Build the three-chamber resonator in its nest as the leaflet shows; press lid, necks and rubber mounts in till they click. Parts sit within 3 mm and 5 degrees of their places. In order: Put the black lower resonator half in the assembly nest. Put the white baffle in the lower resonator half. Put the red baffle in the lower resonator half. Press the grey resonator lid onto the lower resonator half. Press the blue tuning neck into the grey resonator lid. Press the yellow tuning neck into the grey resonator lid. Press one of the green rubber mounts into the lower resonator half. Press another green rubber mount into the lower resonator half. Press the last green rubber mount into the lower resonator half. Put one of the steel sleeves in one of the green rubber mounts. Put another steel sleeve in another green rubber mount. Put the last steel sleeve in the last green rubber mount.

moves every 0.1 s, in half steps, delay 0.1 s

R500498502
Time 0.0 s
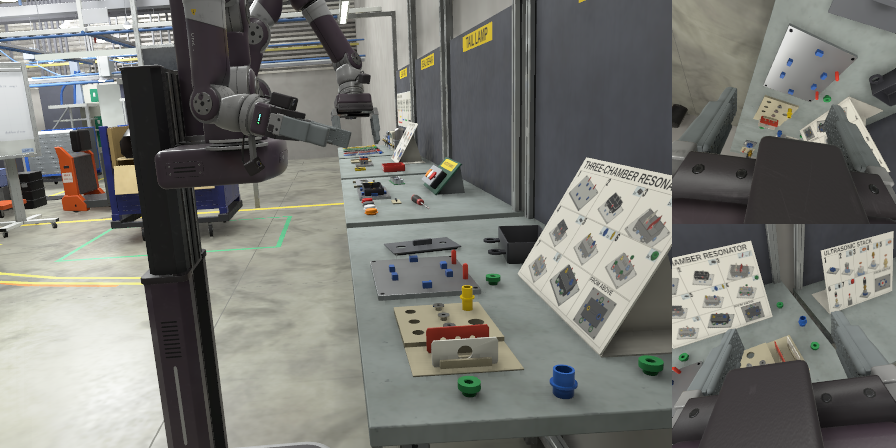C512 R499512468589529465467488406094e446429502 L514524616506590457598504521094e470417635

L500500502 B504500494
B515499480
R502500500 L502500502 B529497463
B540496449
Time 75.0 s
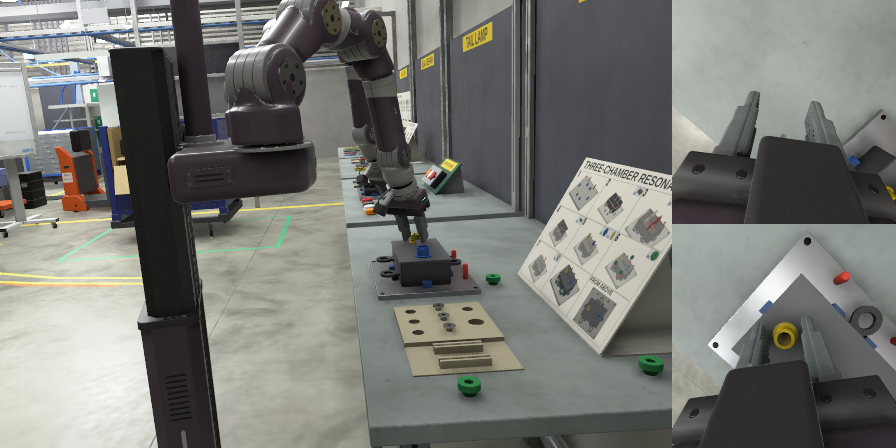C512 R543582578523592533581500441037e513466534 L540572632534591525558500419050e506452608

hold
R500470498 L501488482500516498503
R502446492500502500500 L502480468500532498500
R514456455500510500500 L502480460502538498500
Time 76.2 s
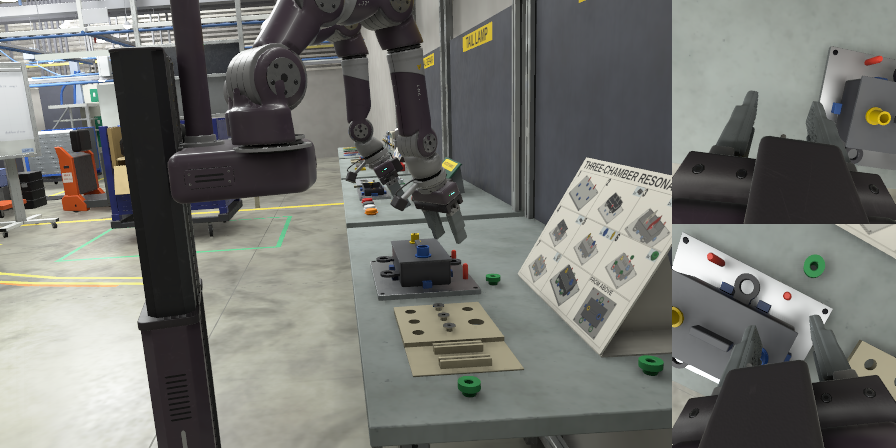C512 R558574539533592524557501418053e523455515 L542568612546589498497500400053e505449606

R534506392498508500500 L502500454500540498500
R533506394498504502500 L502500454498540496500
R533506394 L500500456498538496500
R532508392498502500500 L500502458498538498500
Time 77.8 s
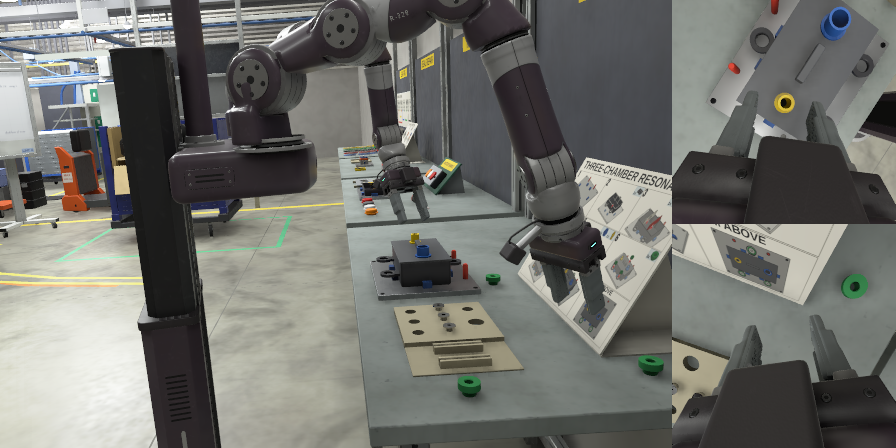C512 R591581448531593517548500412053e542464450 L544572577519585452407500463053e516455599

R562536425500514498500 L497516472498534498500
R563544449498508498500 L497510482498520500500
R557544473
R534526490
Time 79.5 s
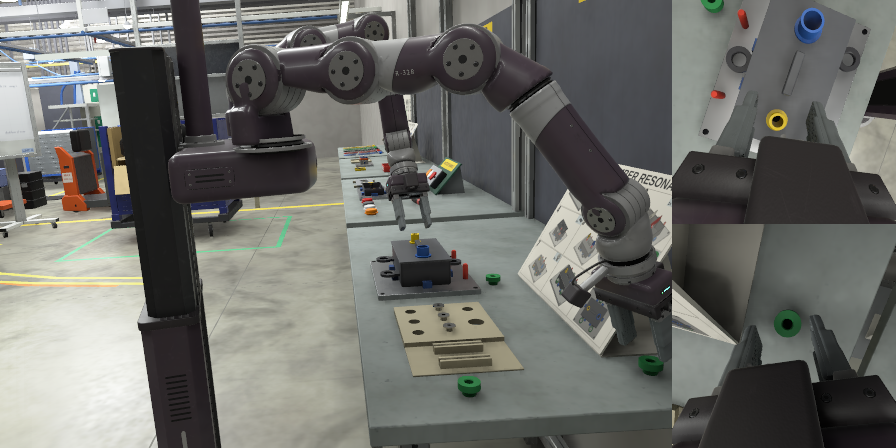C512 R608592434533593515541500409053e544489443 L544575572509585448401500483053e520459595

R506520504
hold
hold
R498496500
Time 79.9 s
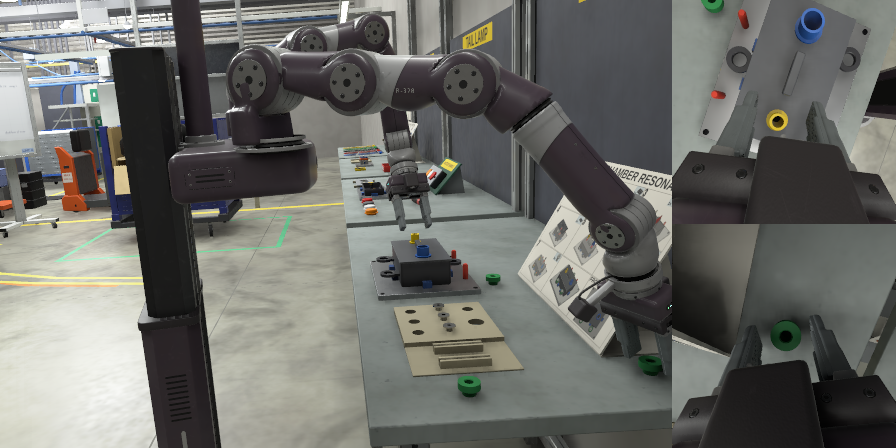C512 R610597434533593515541500409053e544495444 L544575572509585448401500483053e520459595

R498498500500500500469
hold
hold
hold
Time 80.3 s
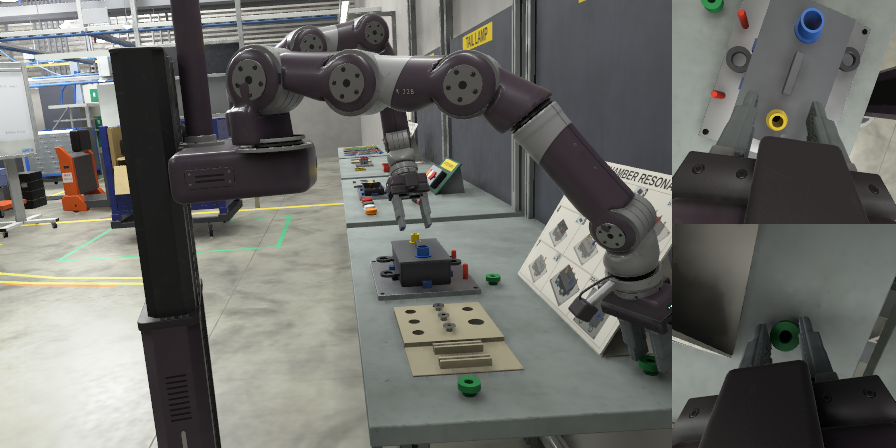C512 R610597434533593515541500409029e544496444 L544575572509585448401500483053e520459595

R496498502500500500494
hold
hold
hold
hold
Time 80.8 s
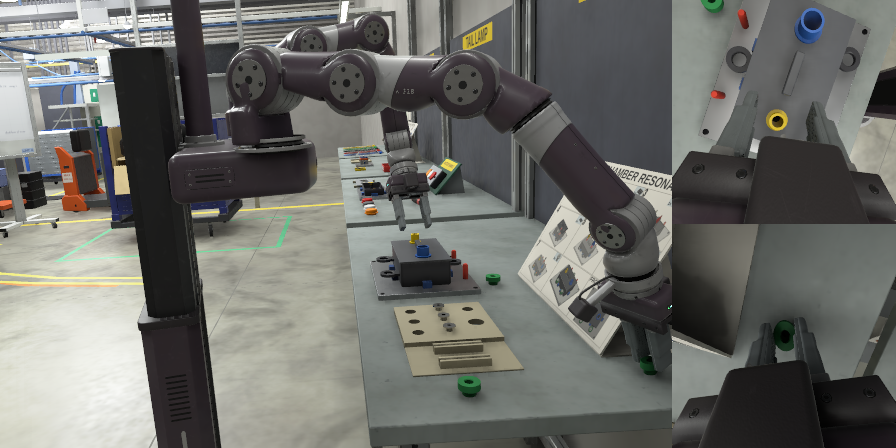C512 R610597434532593515541500409023e544496444 L544575572509585448401500483053e520459595

R498496502500500500507
R496496500
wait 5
R478478509500500498490 L500516508
R457456520 L501532514
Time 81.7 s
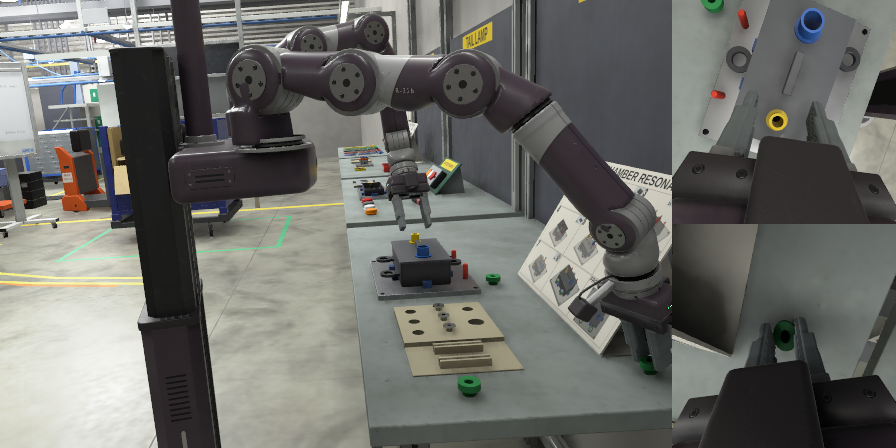C512 R609597434532593515541500409023e544495444 L544575572509585448401500483053e520459595

R438444537500496500500 L499534512
R425442552500494502500 L498528506
R419444562500492502500 L498520502
R420450570500490502500 L498514500
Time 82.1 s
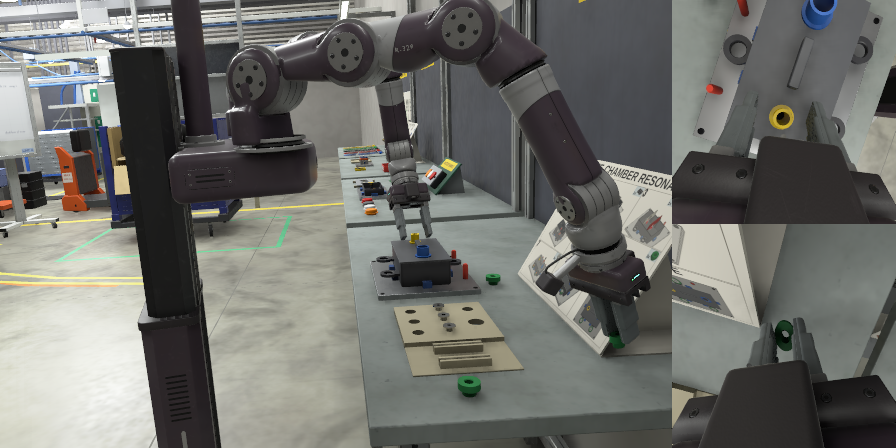C512 R598587440534593515543499410020e543475445 L544582573509585448401500483053e521466597

R422458576502486502500 L498510500
R424462582502486502500 L498510500
R428468584502494502500
R428474584500504502504 L498510498
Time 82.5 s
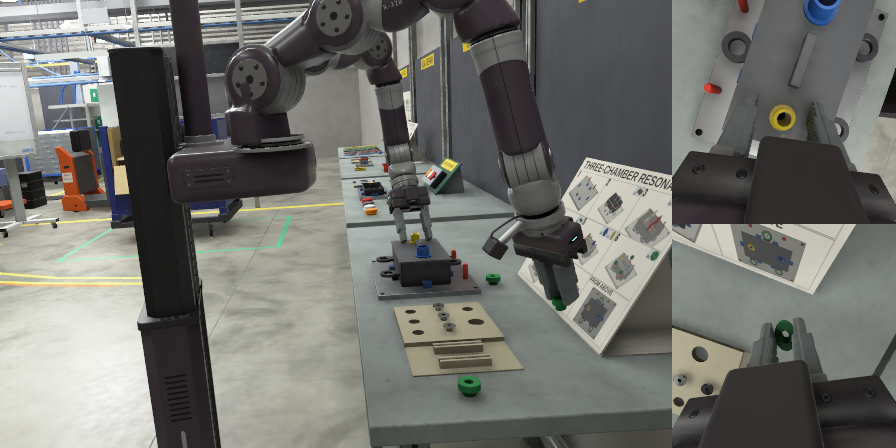C512 R582577455532593517550499413020e540459452 L544583573510585448401501483053e522468598

R426480584500516502500e479468561
R424484582500522502500e483474567
R424492578500524500500
R424496578500522500500
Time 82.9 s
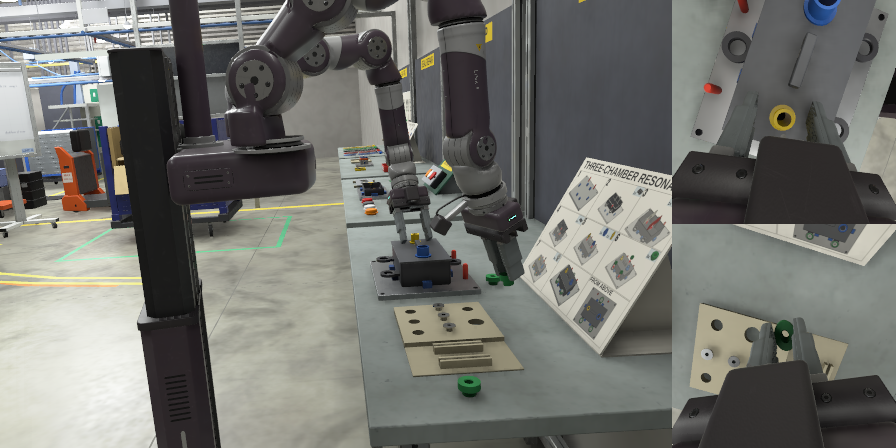C512 R567573473533593514541500409021e536451465 L544583573510585448401501483053e522468597

R426498578500518500500
R428500580500516502500
R432500582500512502500
R438498585500510500500
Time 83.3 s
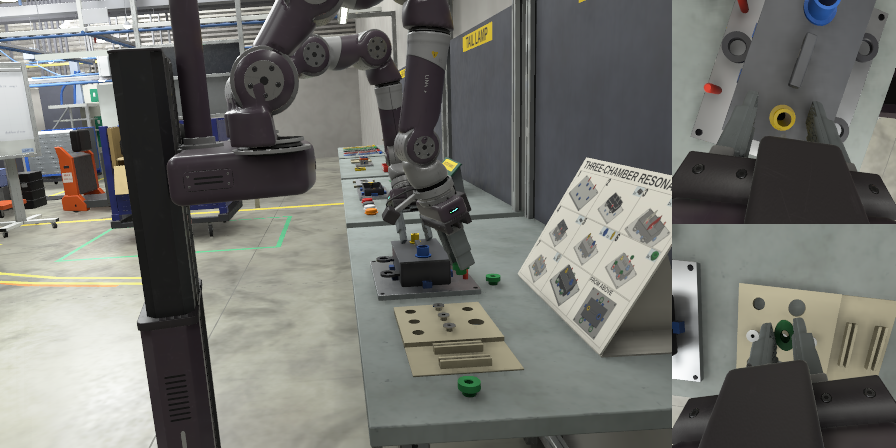C512 R551573490535593509527499404021e532450484 L544583573510585448401501483053e522468597

R445498589500506500500
R449498593500504500500
R451496597502504500500
R455496598502506500500
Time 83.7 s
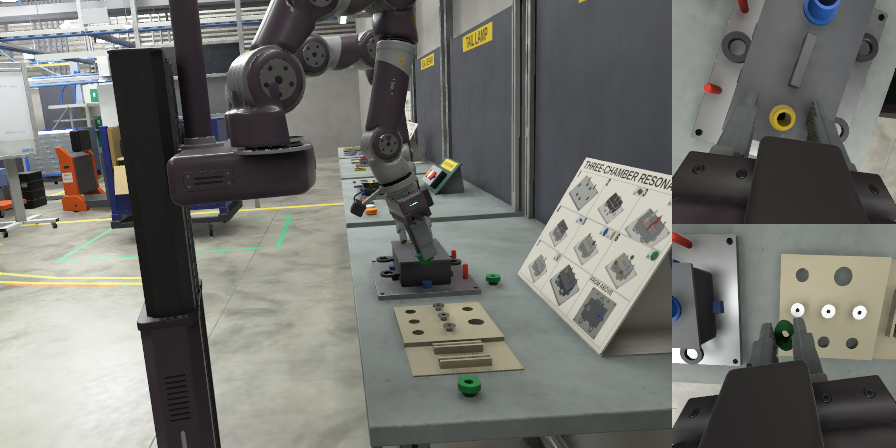C512 R538573509536593506521499402021e523450508 L544583573510585447401501483053e522468597

R459502598502506500500
R463510598502508502500
R467526596502512502500
R471540590502516500500
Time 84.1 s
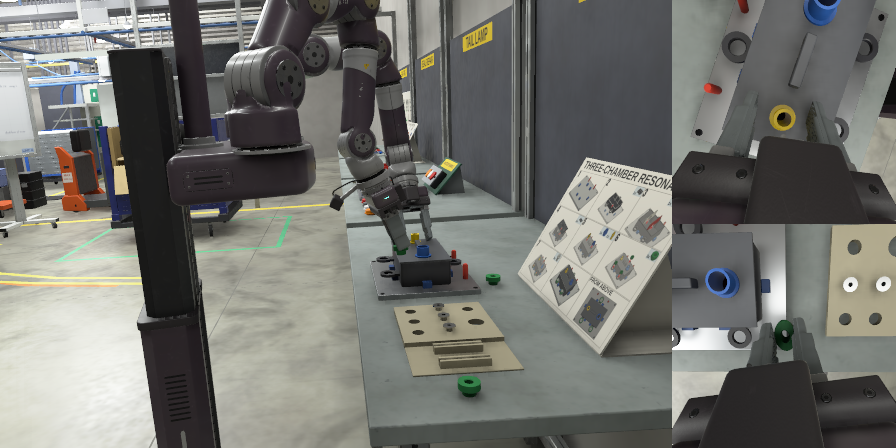C512 R528573530536593505515499401021e508451527 L544583573510584447401501483053e522468597

R480552573502518500500
R489554553502520500500
R495536528502512502500 L498510498
hold
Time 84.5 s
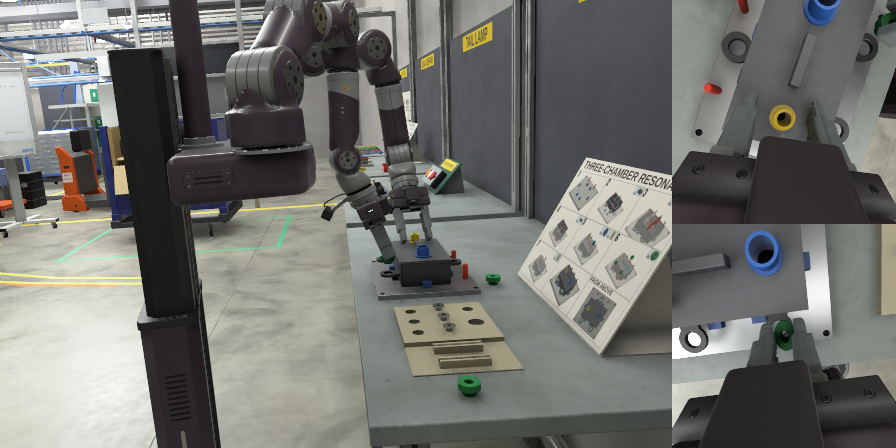C512 R523584545537593499501499400021e500462541 L544583573510584447401501483053e522468597

hold
hold
hold
hold
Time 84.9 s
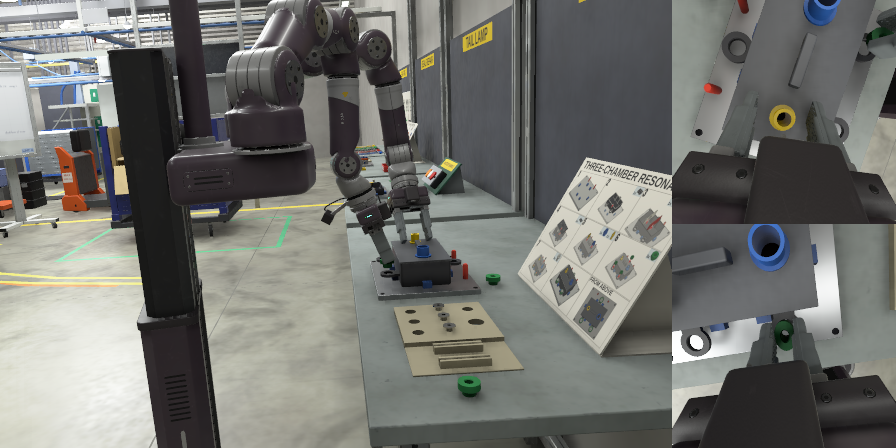C512 R523585547536593500500500400021e500463542 L544583573510584447401501483053e522468597

hold
R502500498
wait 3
R502506500500500500490
R502512500
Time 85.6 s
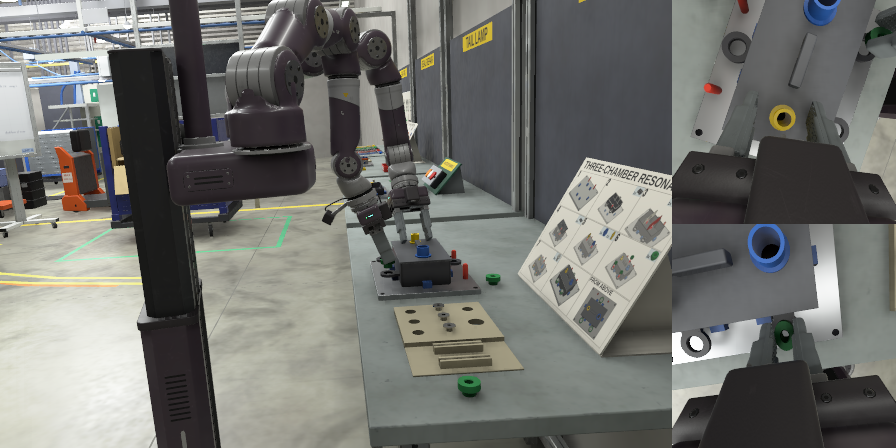C512 R523585547536593500500500400021e501463541 L544583573510584447401501483053e522468597

R500518500
R500518500
R500512500
hold
